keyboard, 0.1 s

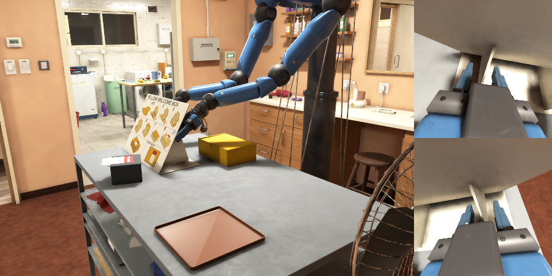R -280 358 1550, -69 57 -45, -54 0 84, 45. L -146 357 1338, -69 58 -44, -54 0 84, 45. Base. Camera 1316, -1 26 96, 100 3 0

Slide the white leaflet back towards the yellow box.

R> x40 L> x40
